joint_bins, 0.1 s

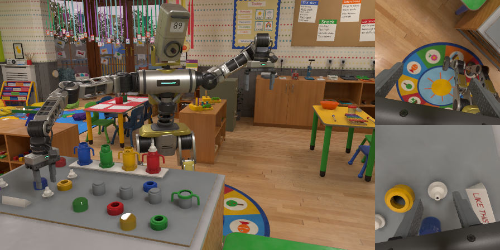R joints 88 56 -111 49 -75 72 -61, 499 -523 67, 0 0 -100, 78 -63 0, 50. L joints -1 119 20 105 123 -99 23, 337 386 370, 0 0 -100, 0 -100 0, 110. Torso joints 419. Base. Camera 1593 -222 571, -94 20 -27, 21 98 0

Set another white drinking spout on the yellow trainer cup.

123 126 129 125 129 124 126 116 128 128 128 128 128 128 128 255 128 128 128 128
